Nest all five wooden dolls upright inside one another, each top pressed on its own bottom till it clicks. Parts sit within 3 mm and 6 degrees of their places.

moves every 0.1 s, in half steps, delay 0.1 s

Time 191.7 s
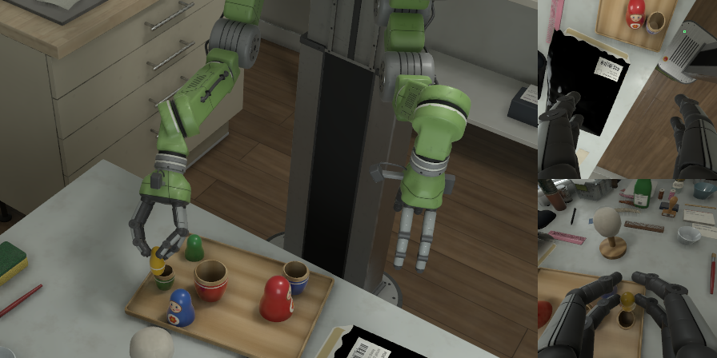C540 R458777523486569429402500519012t518486647i518514647m482517647r482483647e491736641 L570746507495600497513504599126t518574647i518426647m482426647r482574647e573714580

Rm500491497
Rr500510497
hold
Rm500490496r500511496
R502498504t500503500i500497500m500494498r500507498
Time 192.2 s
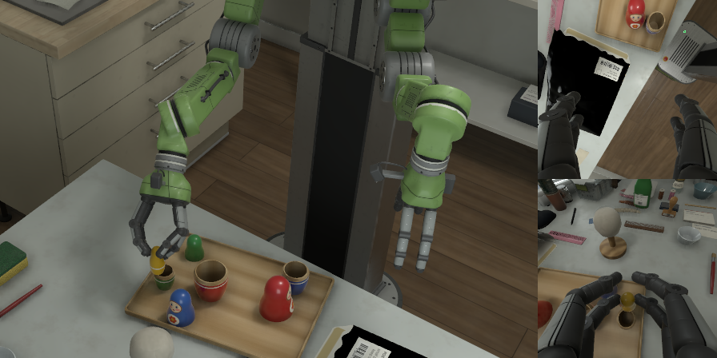C540 R458777523486569429402500519012t518486647i518514647m482516647r482483647e491736641 L570746507495600497513504599126t518574647i518426647m482426647r482574647e573714580

R505500515t500505500i500495500m500497499r500503499
R510502524t500505500i500495500m500498499
R512508528t500505500i500495500r500502499
R511512526t500505500i500495500m500498499
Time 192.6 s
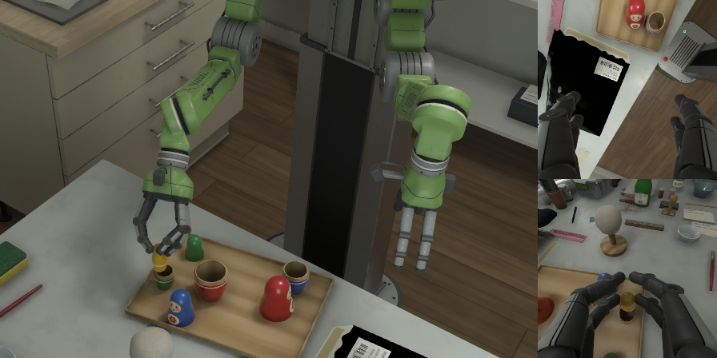C540 R460778526486569429402500519002t518491647i518509647m482517647r482483648e493736644 L570746507495600497513504599126t518574647i518426647m482426647r482574647e573714580

R507516519t500501500i500499500m500497499r500504499
R503518510t500502498i500496497m500493497r500508497
R500530504i500496497m500493498
R499540503
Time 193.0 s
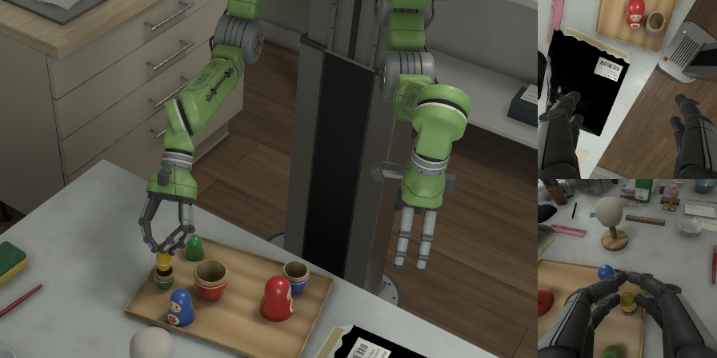C540 R460781529486569429402500519000t518493646i518507646m482517647r482483647e493736647 L570746507495600497513504599126t518574647i518426647m482426647r482574647e573714580

R501542502i500497499
R501538502
R502532504r500507498
R502526504
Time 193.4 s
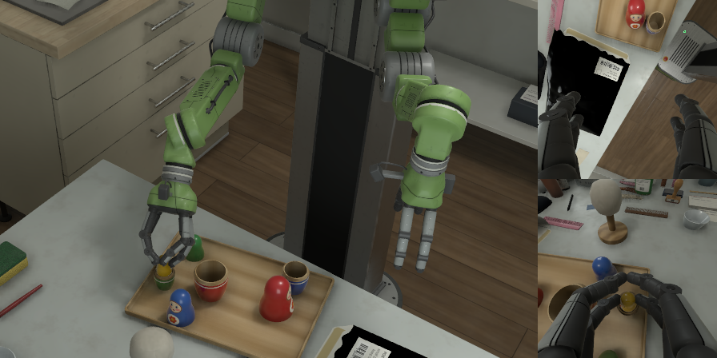C540 R460790529486569429402500519000t518493646i518507646m482517647r482484647e493738646 L570746507495600497513504599126t518574647i518426647m482426647r482574647e573714580

R501514502t500497500i500502500m500497498r500503498
Rt500488501i500512501m500503499r500496499
R499502503t500483501i500518501m500507500r500492500
Rm500508500r500492500
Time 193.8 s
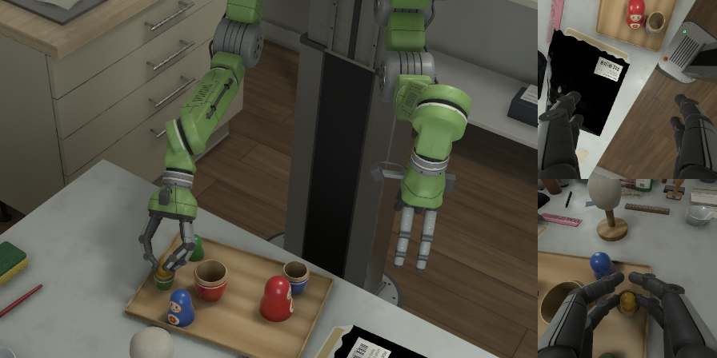C540 R460793529486569429402500519018t518482647i518516646m482520646r482480646e493738646 L570746507495600497513504599126t518574647i518426647m482426647r482574647e573714580

Rt500493500
Rm500502500
hold
Ri500501500
R501498502
hold
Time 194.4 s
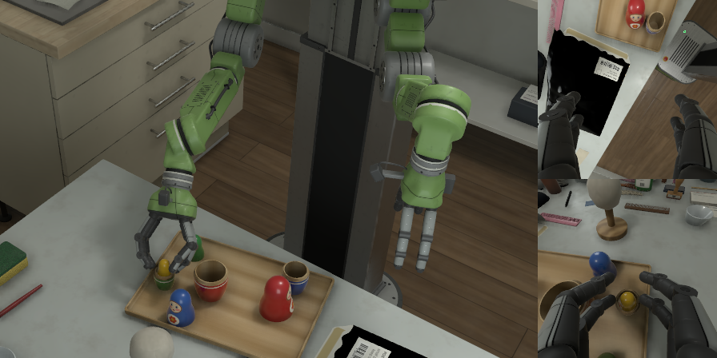C540 R460793529486569429402500519034t518475647i518525647m482525646r482475646e493738646 L570746507495600497513504599126t518574647i518426647m482426647r482574647e573714580

hold
R504482509
R512466519502500499500t500497500i500503500m500503500r500497500
R526462543t500495500i500505500m500505500r500495500
R541472564504502500500
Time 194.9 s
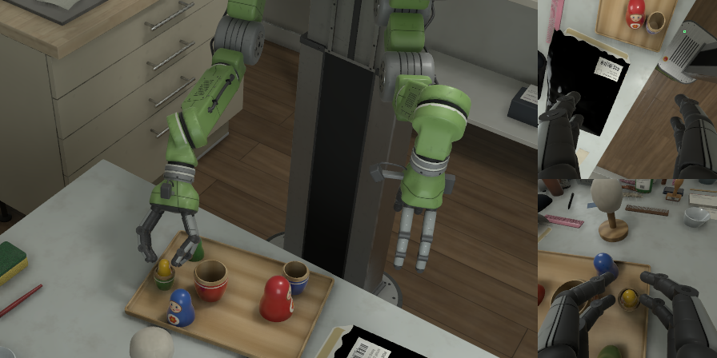C540 R463787532487569429402500519039t518472647i518528647m482527647r482472646e495737650 L570746507495600497513504599126t518574647i518426647m482426647r482574647e573714580

R550486578506502499500
R547496577
R538506562504502498500
R528510542
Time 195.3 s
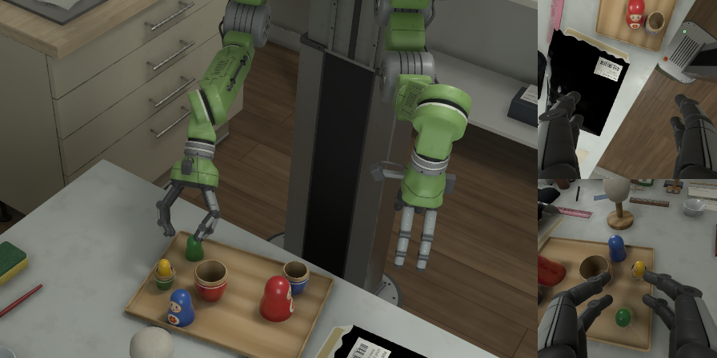C540 R472786547486572432402500520044t518470647i518530647m482530647r482470646e498735665 L570746507495600497513504599126t518574647i518426647m482426647r482574647e573714580

R515508521
R505508511
hold
hold
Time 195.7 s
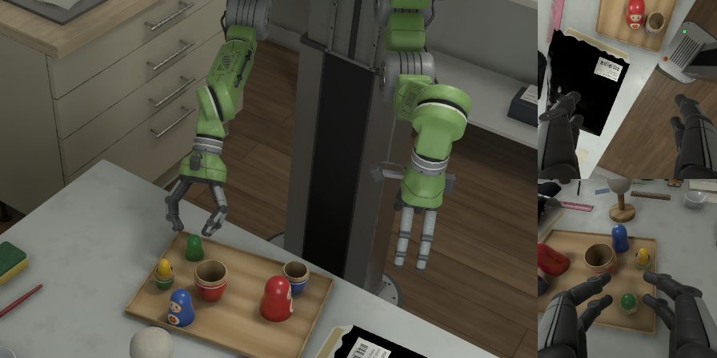C540 R474788550486572432402500521044t518470647i518530647m482530647r482470646e498734668 L570746507495600497513504599126t518574647i518426647m482426647r482574647e573714580

hold
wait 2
R500518500
R500536500
R499546503501500502500
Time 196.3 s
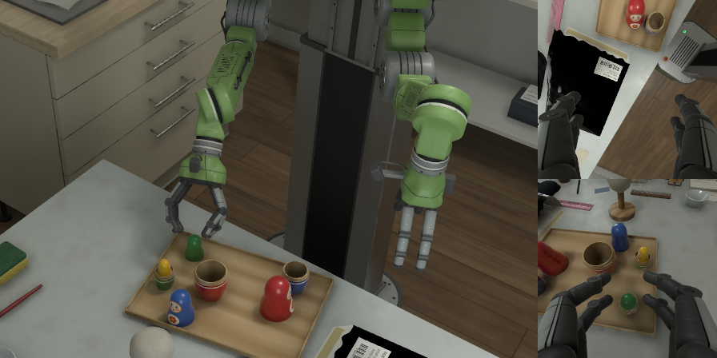C540 R474792550486572432402500521044t518470647i518530647m482530647r482470646e498735667 L570746507495600497513504599126t518574647i518426647m482426647r482574647e573714580

R499540503t500503500i500497500m500497500r500502500
R501528502t500509500i500491500m500492500r500508500
R501514502t500512500i500488500m500488500r500512500
R501504502t500512500i500488500m500488500r500512500
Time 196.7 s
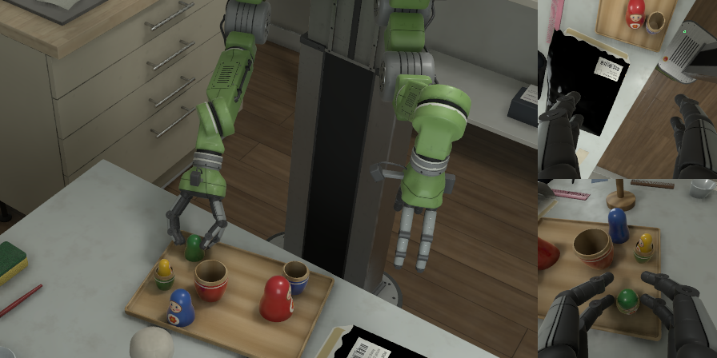C540 R474798550485572432402500521028t518479647i518523647m482523647r482476647e498736666 L570746507495600497513504599126t518574647i518426647m482426647r482574647e573714580

Rt500505500i500494500m500495500r500503500
Ri500499499m500497499r500502499
Rt500502498i500495498m500492497r500508497
Rt500506497i500491496m500487495r500514495
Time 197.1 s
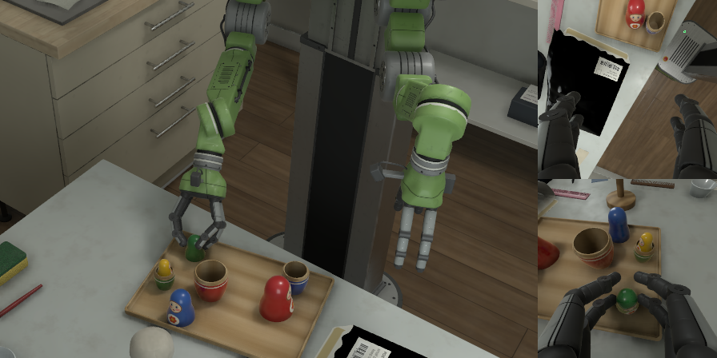C540 R474798550485572432402500521016t518485646i518516646m482521647r482477647e498736666 L570746507495600497513504599126t518574647i518426647m482426647r482574647e573714580

Rt500507497i500489496m500486495r500515495
Ri500493497
Ri500497499
hold
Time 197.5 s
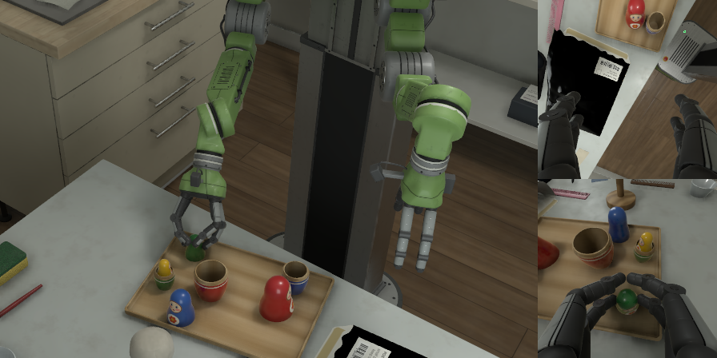C540 R474798550485572432402500521000t518491643i518507642m482521646r482478646e498736666 L570746507495600497513504599126t518574647i518426647m482426647r482574647e573714580

hold
R500486500
R500468500
R500442500
R504426503
R504416500500504500500
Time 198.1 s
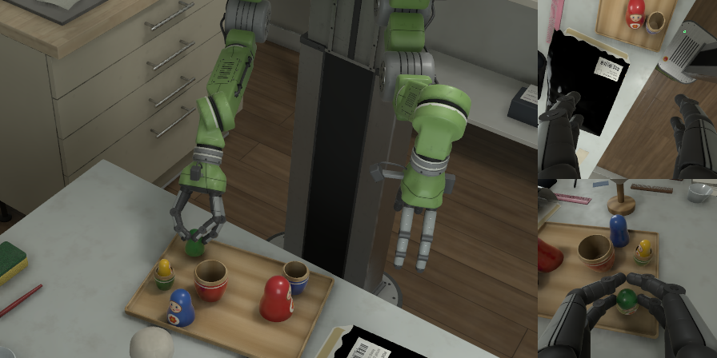C540 R474790550485572432402500521000t518491643i518507642m482521647r482478647e498734668 L570746507495600497513504599126t518574647i518426647m482426647r482574647e573714580

R508420498500506500500
R511440499500508500500
R511462499500508500500
R508482498500506500500
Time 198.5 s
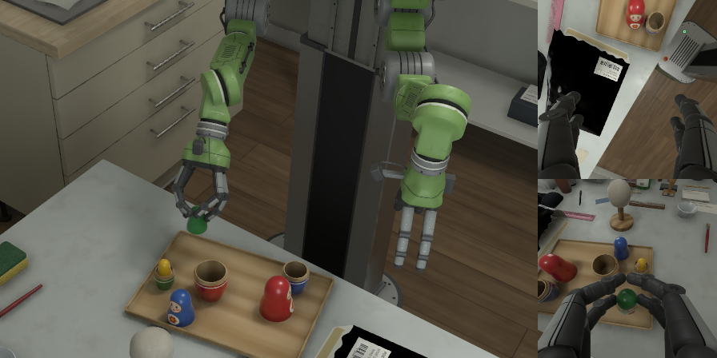C540 R475777550483572433403500524000t518491643i518507642m482521647r482478647e498732668 L570746507495600497513504599126t518574647i518426647m482426647r482574647e573714580

R504490498
hold
hold
R501500502
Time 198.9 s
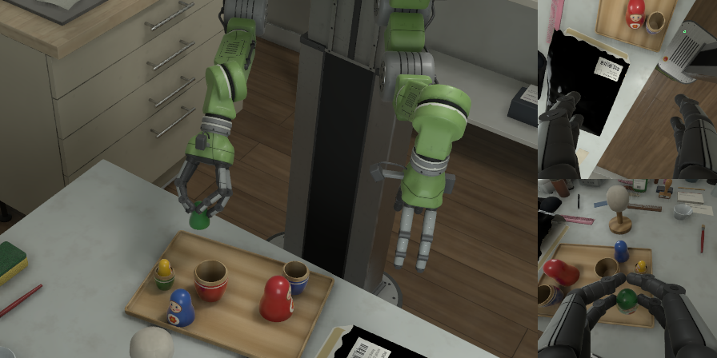C540 R476774549481572433404500527000t518491643i518507642m482521647r482478647e497732668 L570746507495600497513504599126t518574647i518426647m482426647r482574647e573714580

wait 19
R486500485
R471500463
R451502437
R440504425
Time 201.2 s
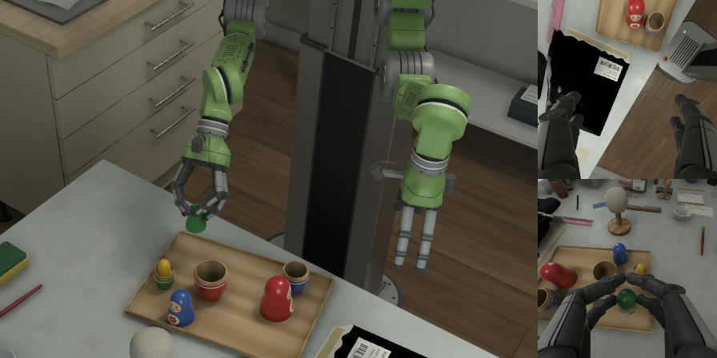C540 R473774546481572433404500527000t518491643i518507642m482521647r482478647e497733664 L570746507495600496513504599126t518574647i518426647m482426647r482574647e573714580

R443506430
R454508445
R469512464
R481516480
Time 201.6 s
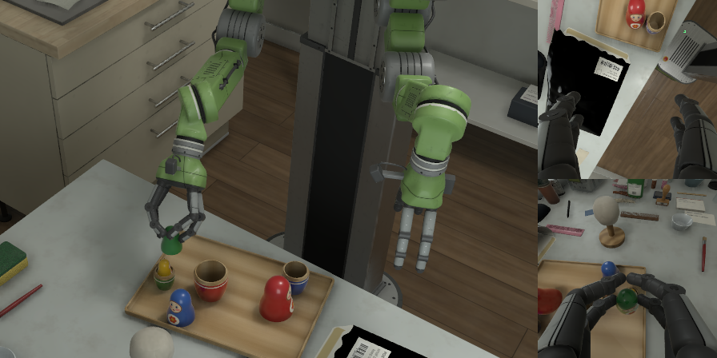C540 R462776530481572433404500527000t518491643i518507642m482521647r482478647e494734646 L570747507495600497513504599126t518574647i518426647m482426647r482574647e573714580

R493524495
R497532499
R501538502
R501538502
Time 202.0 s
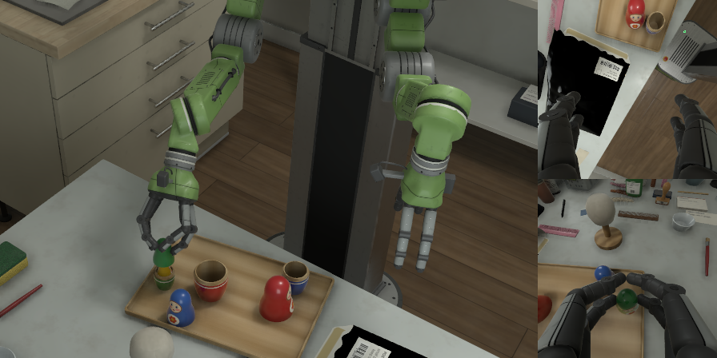C540 R460782529481572433404500527000t518491643i518507642m482521647r482478647e493735644 L570746507495600497513504599126t518574647i518426647m482426647r482574647e573714580

R501532502
R502524504
R500514504
hold
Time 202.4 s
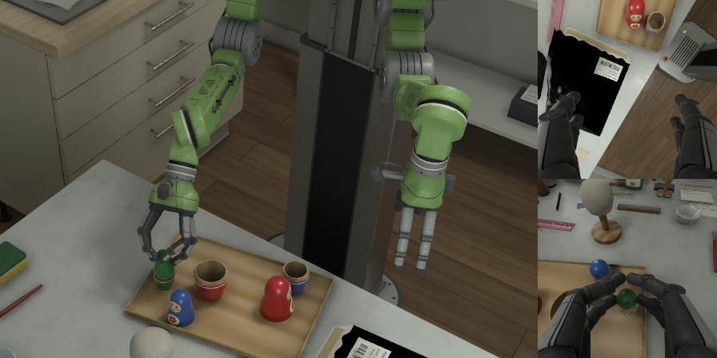C540 R460788529481572433404500527000t518491643i518507642m482521647r482478647e493736644 L570746507495600497513504599126t518574647i518426647m482426647r482574647e573714580

hold
R501498502
hold
hold
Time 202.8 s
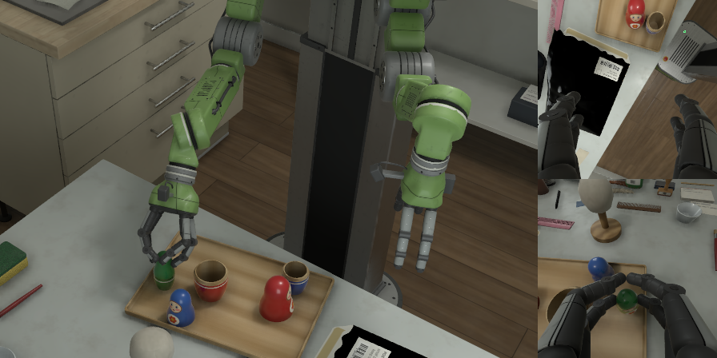C540 R460789529481572433404500527000t518491643i518507642m482521647r482478647e493736644 L570746507495600497513504599126t518574647i518426647m482426647r482574647e573714580

hold
hold
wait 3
R501504502
R501508502
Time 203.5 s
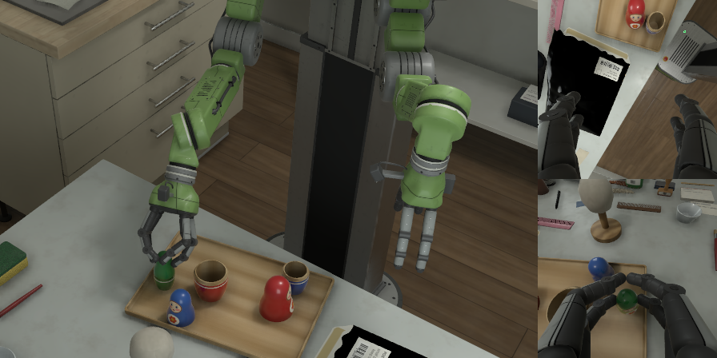C540 R460789529481572433404500527000t518491643i518507642m482521647r482478647e493736644 L570746507495600497513504599126t518574647i518426647m482426647r482574647e573714580

R501512502
R499514503
R499514503
hold
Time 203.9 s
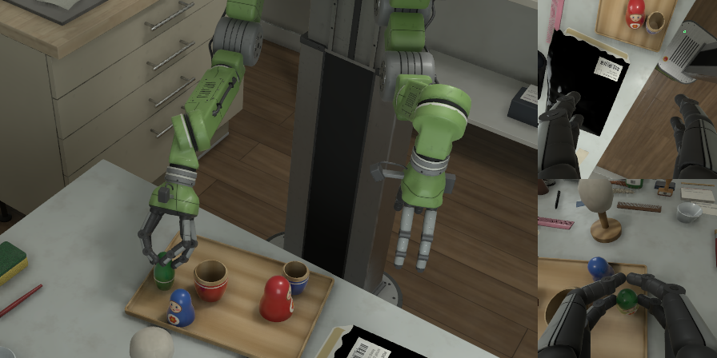C540 R460789528481572433404500527000t518491643i518507642m482521646r482478646e493737644 L570746507495600497513504599126t518574647i518426647m482426647r482574647e573714580

hold
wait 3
R500510504
R500496504
R502476504
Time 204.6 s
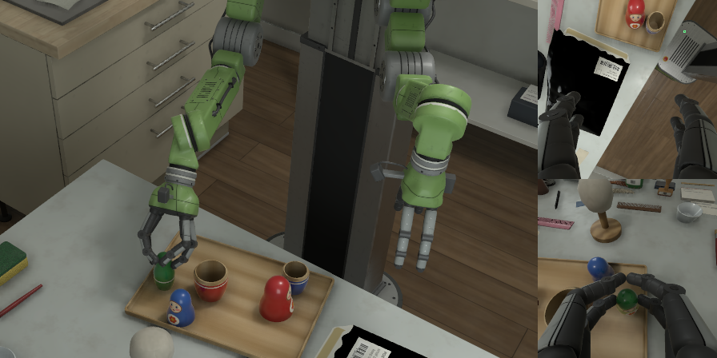C540 R460789529481572433404500527000t518491643i518507642m482521646r482478646e493737644 L570746507495600497513504599126t518574647i518426647m482426647r482574647e573714580

R507446501
R518418500499498498500e503490505
R540412500499494498500e504490504
R561416496500492500500e504490503
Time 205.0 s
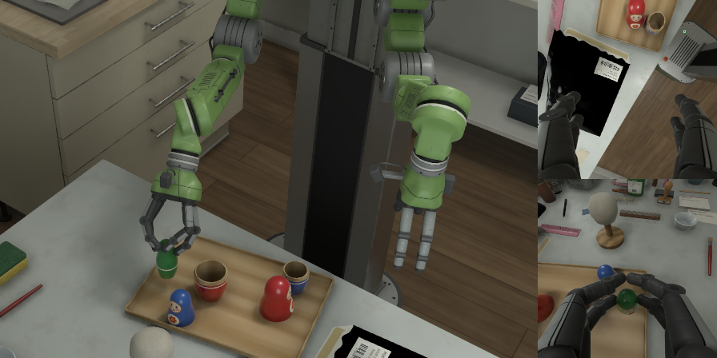C540 R464776528483572433403500525000t518491643i518507642m482521646r482478646e494735645 L570746507495600497513504599126t518574647i518426647m482426647r482574647e573714580

R581432496500488500500
R595448493500486500500
R604470493500484500500
R607480491500484500500
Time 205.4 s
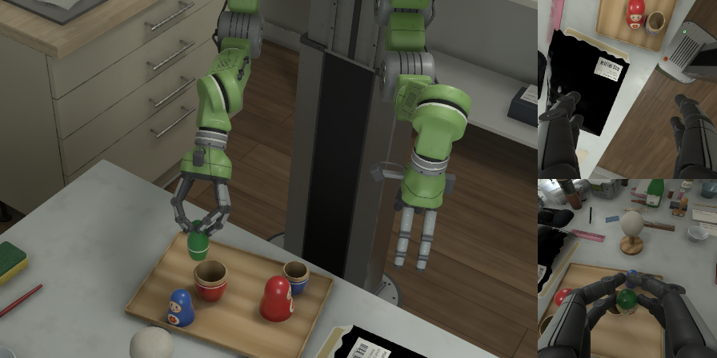C540 R482765527488572432401499517000t518491643i518507642m482521646r482478646e495733645 L570746507495600497513504599126t518574647i518426647m482426647r482574647e573714580

R608490493499482498500
R608496493499482498500
R609502495499482498500
R609504495500484500500
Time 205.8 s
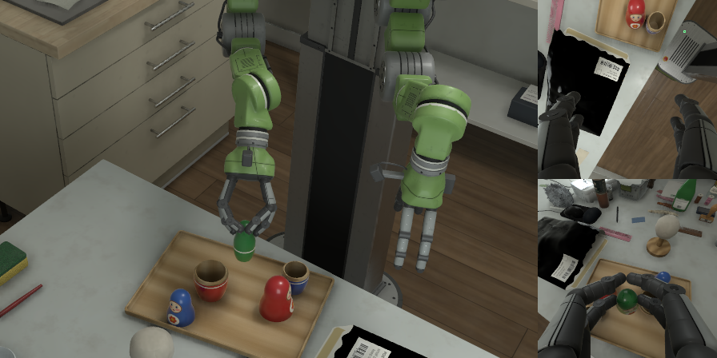C540 R502764525495572431400500506000t518491643i518507642m482521646r482478646e496732644 L570746507495600497513504599126t518574647i518426647m482426647r482574647e573714580

R606510494500484500500
R597514494500484500500
R574520496501488497500
R551522499501492497500
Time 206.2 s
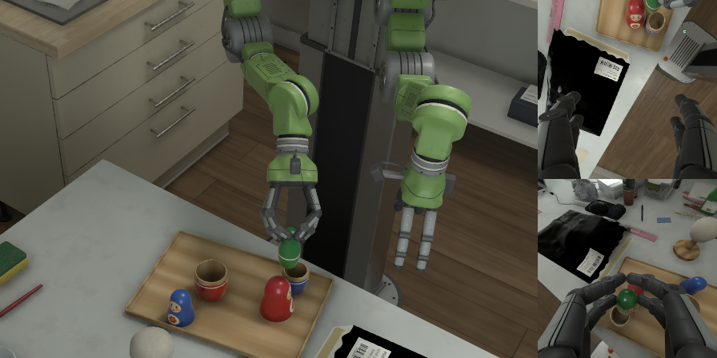C540 R524767523503572431400499495000t518491643i518507642m482521646r482478646e499732639 L570746507495600497513504599126t518574647i518426647m482426647r482574647e573714580

R525518501
R508510503
hold
hold
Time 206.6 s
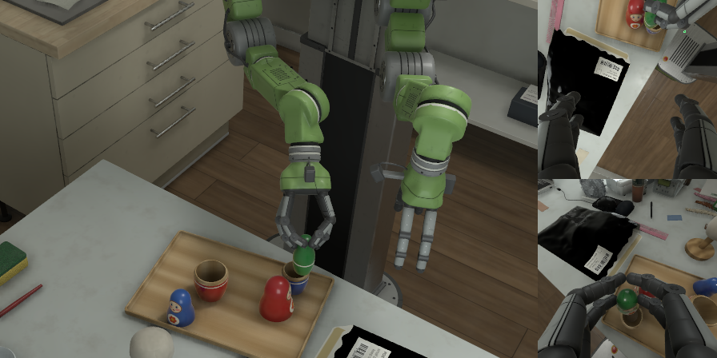C540 R528770523504572431400500494000t518491643i518507642m482521646r482478646e499733639 L570746507495600497513504599126t518574647i518426647m482426647r482574647e573714580

hold
hold
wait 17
R496500513
R490502525498498501500
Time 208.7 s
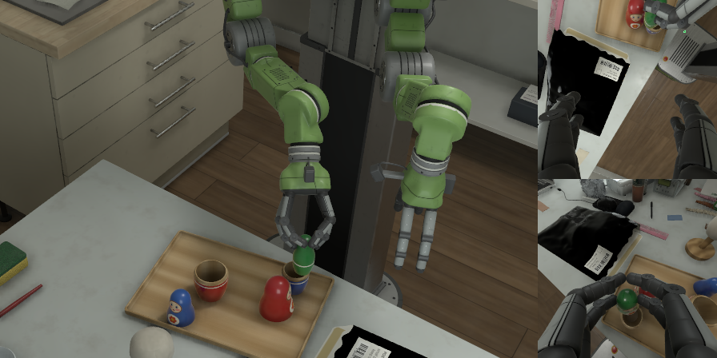C540 R528770523505572431400500493000t518491643i518507642m482521646r482478646e499733639 L570746507495600497513504599126t518574647i518426647m482426647r482574647e573714580

R488508530
R489512528
R492516520
R496518511
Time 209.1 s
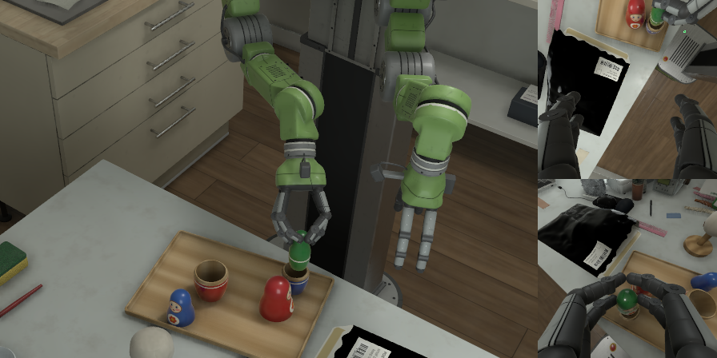C540 R526771528505572431400500493000t518491643i518507642m482521646r482478646e497734644 L570746507495600497513504599126t518574647i518426647m482426647r482574647e573714580

R497524504
R499534503
R501540502
R501542502
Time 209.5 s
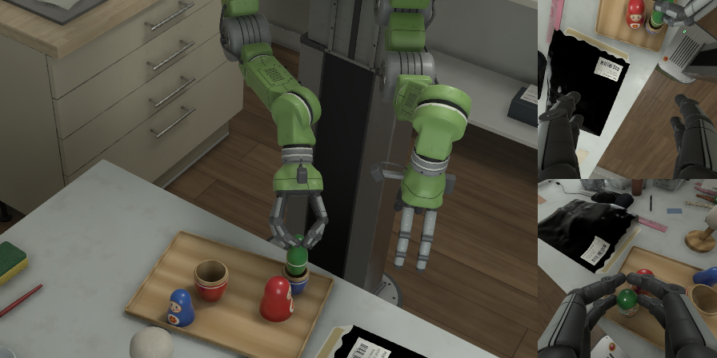C540 R525778529505572431400500493000t518491643i518507642m482521646r482478646e497735645 L570746507495600497513504599126t518574647i518426647m482426647r482574647e573714580

R499536503
R499530503
R499524503
R499522503r500514496
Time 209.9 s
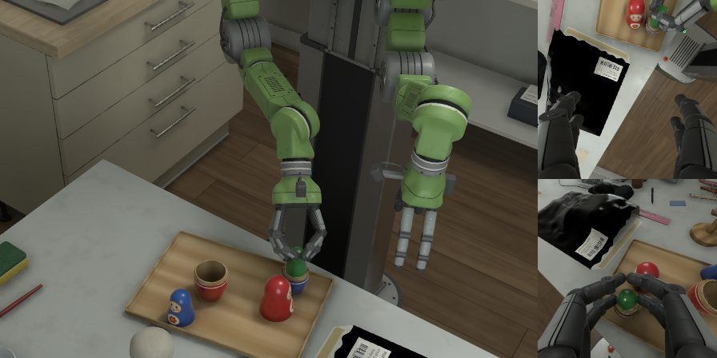C540 R525785529505572431400500493000t518491643i518507642m482521646r482478646e497736645 L570746507495600497513504599126t518574647i518426647m482426647r482574647e573714580

R499514503t500495501i500505501m500492497r500509497
Rt500486503i500516504m500502500r500500499
Rt500481503i500522504m500508500r500493500
Rt500485502i500518503m500509500r500492500
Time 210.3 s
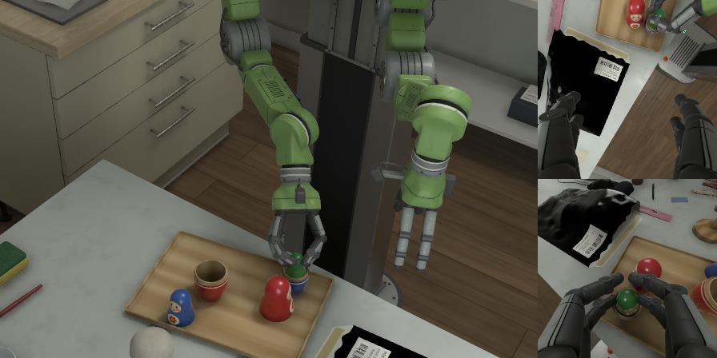C540 R525788529505572431400500493018t518482645i518516645m482523646r482477646e497737645 L570746507495600497513504599126t518574647i518426647m482426647r482574647e573714580

Ri500510501
Rm500503500
hold
hold
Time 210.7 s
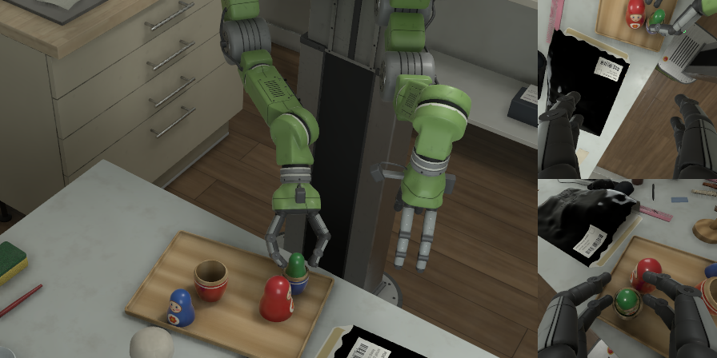C540 R525787529505572431400500493043t518470647i518530647m482530646r482470646e497737645 L570746507495600497513504599126t518574647i518426647m482426647r482574647e573714580

hold
R496476502500502500500
R488452499t500497500i500503500m500502500r500498500
R463436489500508500500t500495500i500505500m500504500r500496500
R436436478500514500500m500504500
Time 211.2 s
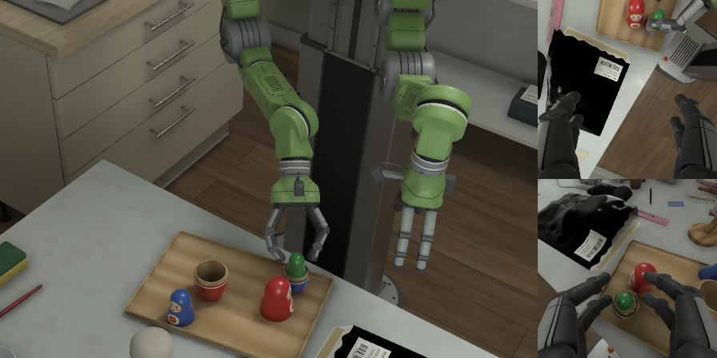C540 R522780528503572431400500495048t518468647i518532647m482532646r482468646e497735645 L570746507495600497513504599126t518574647i518426647m482426647r482574647e573714580

R412454468497520499500
R397476464497524499500
R390494463498524501500
R389496461498524501500
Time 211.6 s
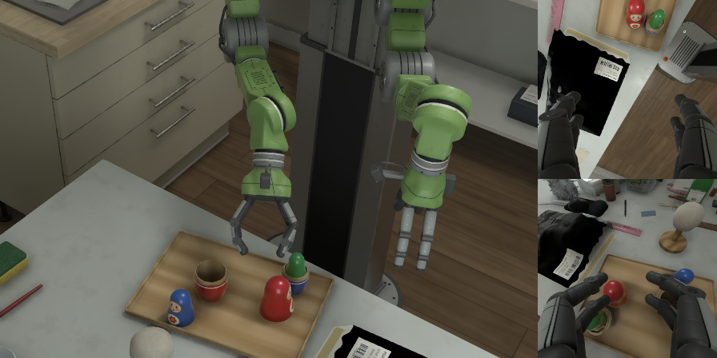C540 R502774520494571430400501510053t518466647i518534647m482534646r482466646e496734641 L570746507495600497513504599126t518574647i518426647m482426647r482574647e573714580

R389500461498526501500
R392502462498526501500
R395512465497524504500
R403526468497522504500
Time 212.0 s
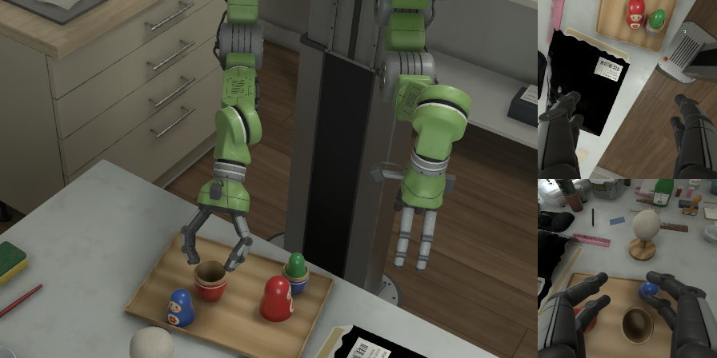C540 R482774513483571431403501525053t518466647i518534647m482534646r482466646e495733635 L570746507495600497513504599126t518574647i518426647m482426647r482574647e573714580

R431540478498516501500
R461546488498510501500
R486536498
R496518502
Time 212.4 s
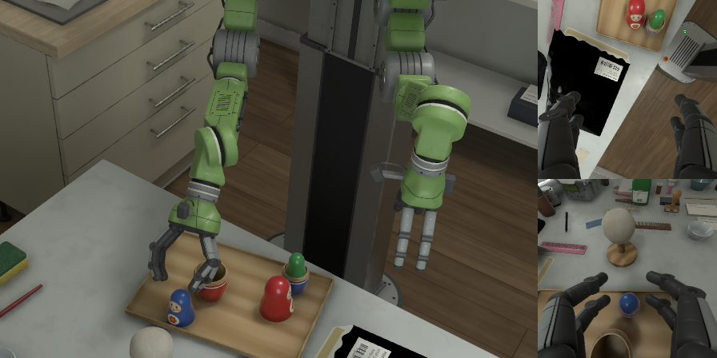C540 R469783509476570433406500534053t518466647i518534647m482534646r482466646e493734628 L570746507495600497513504599126t518574647i518426647m482426647r482574647e573714580

R501504502
R501500502500500500500
hold
hold
hold
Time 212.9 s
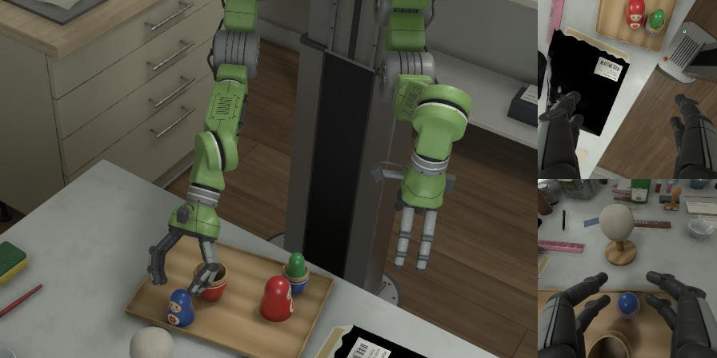C540 R469784509475570433406500534053t518466647i518534647m482534646r482466646e493734627 L570746507495600497513504599126t518574647i518426647m482426647r482574647e573714580

R502520504
R502540504
R500550504
R499544503t500503500i500497500m500497500r500502500
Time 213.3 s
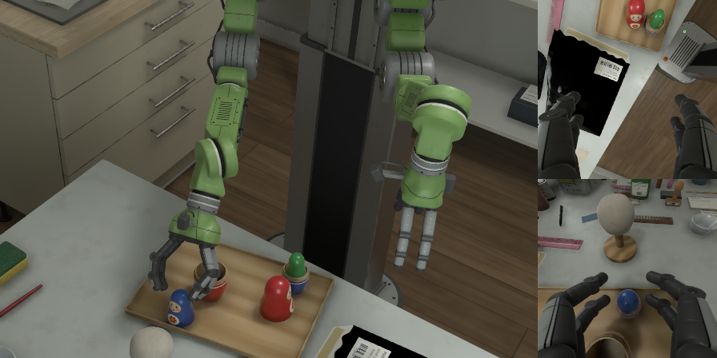C540 R470790509475570433406500534053t518466647i518534647m482534646r482466646e493735627 L570746507495600497513504599126t518574647i518426647m482426647r482574647e573714580

R499530503t500508500i500492500m500492500r500508500
R501516502t500512500i500488500m500488500r500512500
Rt500511500i500488500m500488500r500511500
Rt500502499i500496499m500497499r500503499
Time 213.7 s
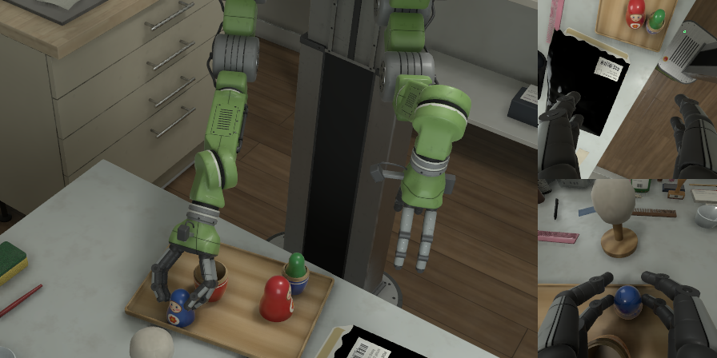C540 R470795509475570433406500534030t518477647i518524647m482526647r482474647e493736626 L570746507495600497513504599126t518574647i518426647m482426647r482574647e573714580

Rt500502499i500495498m500493498r500507498
Rt500505497i500491496m500488496r500512496
Rt500506498m500487496r500513496
Rr500512497
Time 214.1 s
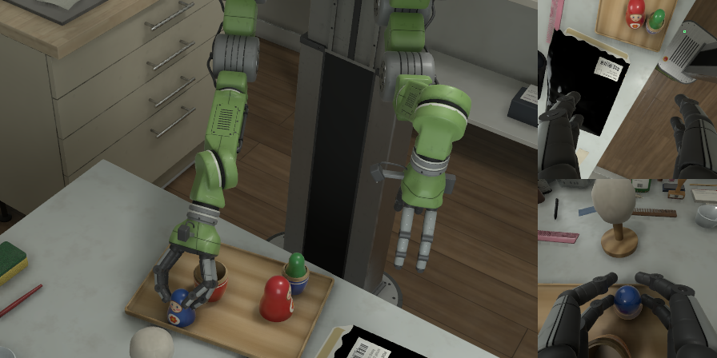C540 R470795509475570433406500534017t518482644i518515643m482525646r482474646e493736626 L570746507495600497513504599126t518574647i518426647m482426647r482574647e573714580

Rt500501500i500499500r500512497
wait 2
R502478504
R504454503
R513424504500496500500
